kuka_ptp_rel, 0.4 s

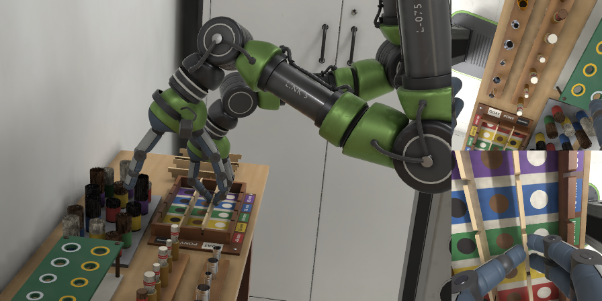R joints -13 -22 106 -10 -53 -163, 344 -171 47, -13 -1 -99, -99 1 13, 0, tips 0 -8 144, 12 7 146, -12 7 146. L joints -20 -22 134 -22 -79 -147, 360 161 223, 0 0 -100, 96 26 0, 126, tips 0 75 145, 12 -74 147, -12 -74 147. Torso joints 821. Base. Camera 160 1187 675, 11 -93 -36, -99 -14 5

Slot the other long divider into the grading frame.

R: PTP_REL {A1 0.39, A2 0.34, A3 -2.02, A4 0.07, A5 1.72, A6 -0.16}
R: GRIP(0.2)
L: PTP_REL {A1 -0.06, A2 0.04, A3 -0.02, A4 -0.04, A5 -0.05, A6 0.04}
